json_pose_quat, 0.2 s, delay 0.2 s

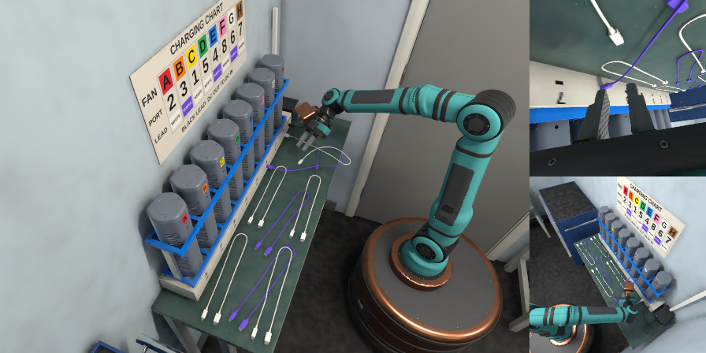R 681 -9 864, 25 73 -64, -95 33 -1, 22. Camera 308 947 1833, 33 -57 -75, -87 -50 0
{"arm": {"position": [0.681, -0.009, 0.864], "rotation": [0.348, -0.527, 0.736, 0.245], "gripper": 0.022}}

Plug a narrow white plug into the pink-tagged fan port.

{"arm": {"position": [0.671, -0.021, 0.827], "rotation": [0.315, -0.596, 0.683, 0.279]}}
